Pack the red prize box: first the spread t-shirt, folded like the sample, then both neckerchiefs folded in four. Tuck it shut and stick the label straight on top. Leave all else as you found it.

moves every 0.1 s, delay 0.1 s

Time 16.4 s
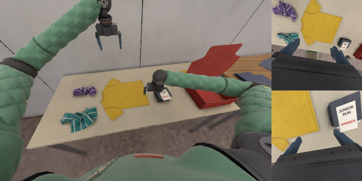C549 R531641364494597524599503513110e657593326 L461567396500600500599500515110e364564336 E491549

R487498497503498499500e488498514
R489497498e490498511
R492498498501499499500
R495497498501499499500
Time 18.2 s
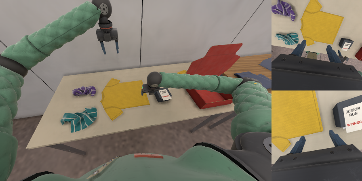C549 R524641363495596529599500516082e651592332 L461573392499600502599500515070e358559332 E491549

R499509498500500500470 L497536474503500500500e479486483
R499508499 L497537474503500500500e485504487
R499509499 L497539473503500500500e487520488
R499509500 L497538475503499500500e489522489
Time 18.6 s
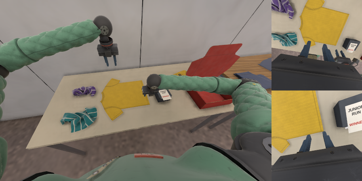C549 R524645363495596529599500516040e651593332 L460590381498600507599501515040e349553325 E491549

R499508500 L497536475503499500500
R500511498 L497540473504500500500
R499508499 L497537473504500500500
R499508499 L497538473503500501500
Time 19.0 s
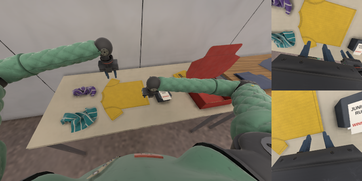C549 R524650363495596529599500516040e651596331 L459606372498599512599500516040e343563319 E491549

R499508499 L497537474503500501500
R500509499 L498537475503500500500
R500509499 L497538474504500500500e493521487
R500509499 L497539473504500501500e494520488
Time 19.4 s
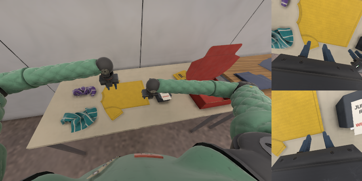C549 R524655363495596529599500516040e651598330 L458625359497598517599500516040e340572314 E491549

R499508499 L498538473503500501500e495521489
R499509499 L498538474503500500500e497523488
R499509499 L497538474504500500500e496524486
R500509499 L497538474504500500500e496525485
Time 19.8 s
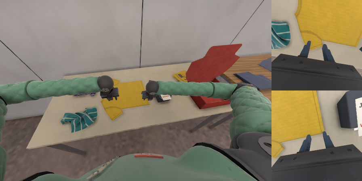C549 R524659364495596529599500516040e651600330 L457643348496597523599500516040e337581309 E491549

R500509499 L498538474503500500500
R499507499 L498533477503500501500e499530484
R499506500 L498528480503500501500e499526485
R500505500 L498522483502500500500e499516489
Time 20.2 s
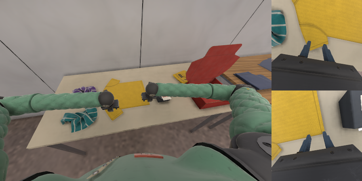C549 R524663364495596529599500516040e651601329 L456659338495596527599500516040e336593302 E491549

R500503499 L499514489
L500507494501500500500
R500499499
hold
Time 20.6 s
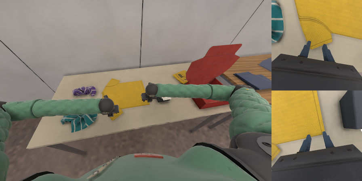C549 R524665364495596529599500516040e651602329 L456664334495596529599500516040e335598298 E491549

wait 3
L499498499
hold
L499498498
hold
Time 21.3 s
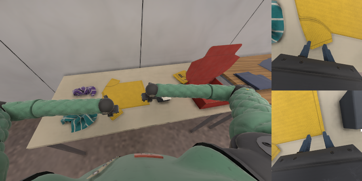C549 R524665364495596529599500516040e651602329 L456664334495596529599500516040e335598298 E491549

L500499499
hold
R500501499 L500502499
R500504499 L500505500
R499508500 L500508500
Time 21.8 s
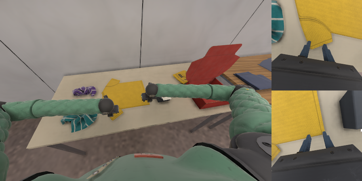C549 R524665364495596529599500516040e651602329 L456665334495596529599500516040e335598298 E491549

R499511500 L500510500
R499513500 L500512500
R500513500 L500513501
R500512500e496503502 L500513501
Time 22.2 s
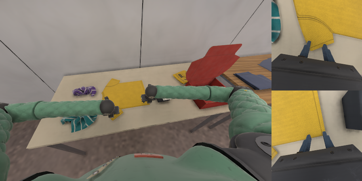C549 R524669364495596529599500516040e650605328 L456669335495596529599500516040e336601297 E491549

R499512500 L501512500e503504501
R499512501 L501512500e503503502
R500512500 L500512501
R500510499 L500510500
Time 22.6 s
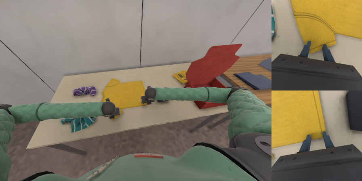C549 R523676365495596529599500516040e649606328 L456676335495595529599500516040e337603297 E491549

R499505499 L500505499
R499503499 L500502499
hold
hold
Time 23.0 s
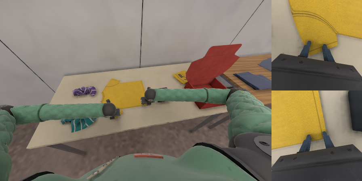C549 R523679365495595529599500516040e649607328 L456679336495595529599500516040e337605297 E491549

hold
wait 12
R499503499500500500494 L500501499500500500494
hold
hold
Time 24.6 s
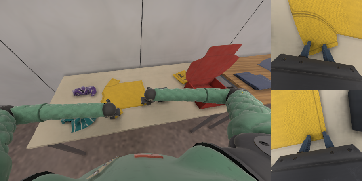C549 R523678365495595529599500516034e648607328 L456678336495595529599500516034e337604297 E491549

R500502499500500500494 L500501499500500500494
hold
R500502499500500500494 L499501499500500500494
hold
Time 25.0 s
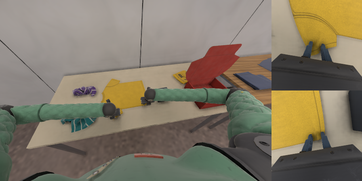C549 R523678365495595529599500516028e648607328 L456678336495595529599500516028e337605297 E491549

R500502499500500500494 L500501499500500500494
hold
R500503499500500500494 L500501499500500500494
hold
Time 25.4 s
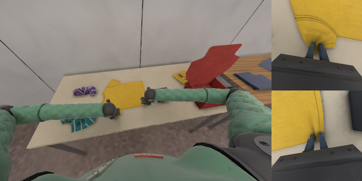C549 R523678365495595529599500516017e648608328 L456678336496596529599500516017e337605297 E491549

R500502499500500500496 L499501499500500500497
hold
R500503499500500500497 L500501499500500500497
hold
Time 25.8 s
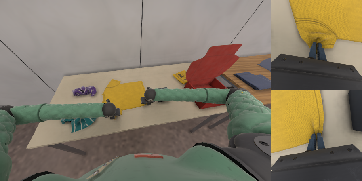C549 R523678365495595530599500516003e648608328 L456678336496595529599499516003e337605297 E491549

hold
hold
hold
R500502499499500500504
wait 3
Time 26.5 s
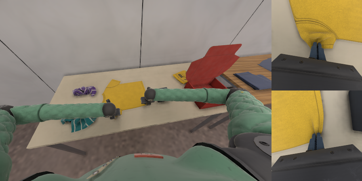C549 R523678365495596529599500516003e648608328 L456678336496595529599499516003e337605297 E491549

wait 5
R500501500
hold
hold
hold
R500500499499500500500 L499498499498500500500
R500499499497500499500 L499495499496500500500
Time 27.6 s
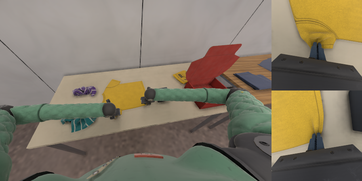C549 R523678365495596529599500516003e648607328 L456678336496595529599499516003e337605297 E491549

R500496500495500499500 L499490500495500499500
R500494501493500499500 L500485501493500499500
R500491501491500498500 L499480503491499499500
R499490501490500498500 L499479506490500498500e500483510
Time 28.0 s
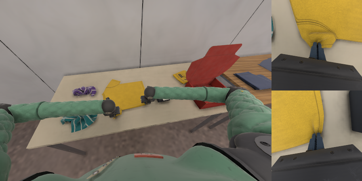C549 R523678365496597523599500516003e648606329 L456676336497597523599500516003e337602298 E491549

R499489503490500498500 L498479509490500498500
R499490504489500498500 L497480511490500498500
R499491505489500498500 L498482512489500498500
R499491506490500498500 L497482515489500498500
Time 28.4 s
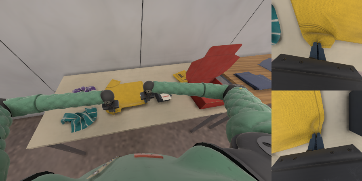C549 R523674367499600506599500516003e645604333 L455666340499600507599500516003e336595301 E491549

R499492506490500498500 L497482516490500499500
R499492507490500498500e488497512 L497484517490500499500
R499492508490500498500e487496513 L497486519490500498500
R498492508490500499500 L496486521490500498500
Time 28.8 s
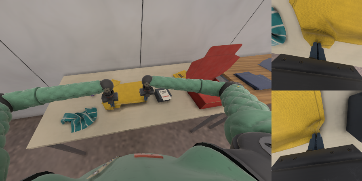C549 R523670370502600491599500516003e642603337 L454659347501600491599500516003e338591305 E491549

R498493508490500498500 L496489521490500498500
R499494509489500498500 L496490522490500498500
R499495509490500498500 L496492522490500498500
R499496509490500498500 L496494523490500499500e514497517
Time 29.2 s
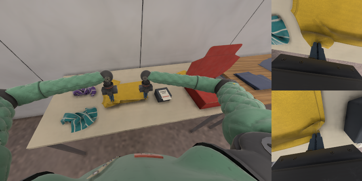C549 R522668374504597475599500516003e637602341 L453654357505597475599499516003e341589309 E491549

R498497509490500498500 L496496524490500499500
R498497509490500498500 L496497524490500498500
R499498509490499498500 L495500522490500498500
R499498509490500498500 L496502522490500499500
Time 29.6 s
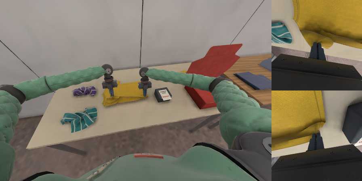C549 R521667378506591460599500516003e631602345 L451653368507591460599500516003e346588315 E491549

R498500509490500498500 L496505521490500499500
R499501508490500498500e478503512 L497506520490500498500
R498501507490500498500e479496514 L496507519490500498500
R499501507490500498500e479491516 L496509518491500499500
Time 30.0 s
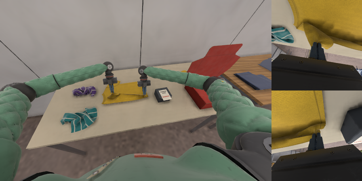C549 R521667382509584446599500516003e624603348 L449655378510583446599500517003e353590321 E491549

R499503506490500499500e479489517 L497511516491500499500
R499503506490500499500e477488517 L498512514490500499500e527503520
R499504505490500498500e476489516 L498514513490500498500e528496522
R499505504490499498500e474491515 L497514512491500498500e528495522
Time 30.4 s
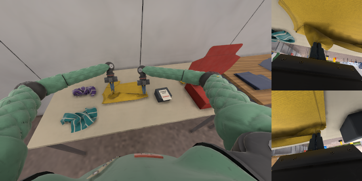C549 R521669385510574433599500516003e618598354 L448660385511574433599500517003e362593327 E491549

R500506503490499498500e474493515 L498517509490500498500e531500521
R499505503491500498500e474494514 L498516507490500499500e531506518
R500505501491500498500e476498511 L498515504492500499500e529507515
R499503500492500499500e477501509 L499513501493500499500e527504514
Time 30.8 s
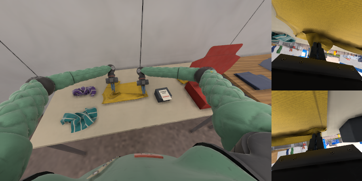C549 R520672387513562423599500516003e610593359 L447668390513562423599500517003e371591333 E491549

R500503499495500499500 L500509500495500499500e524506512
R500502499497500499500e483501506 L500506499497501499500e520509508
Re485500506 L500502499498501500500
L500500499499500500500
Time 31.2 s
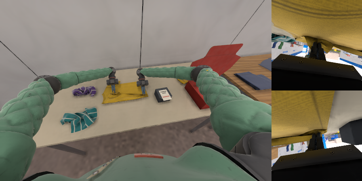C549 R520674387513555417599500516003e606592362 L447673390514555418599500517003e377592336 E491549

hold
L499499498
hold
hold
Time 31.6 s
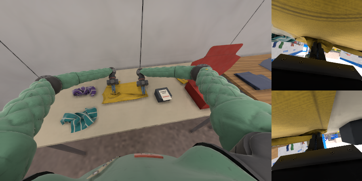C549 R520674387513554417599500516003e605591362 L447673391514554417599500517003e377592336 E491549

hold
R501499499
hold
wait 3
Re488501504 L499497499e511500506
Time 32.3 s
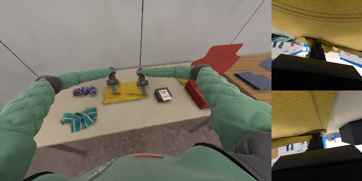C549 R520674388513554417599500516003e605591362 L447673390514554417599500517003e377592336 E491549

R500497498e488496505 L499494499e510496507
R500496498e488494506 L500491498e509492508
R500495497500500500500e490495506 L500489496e507491507
R501493496e492498504 L500488494
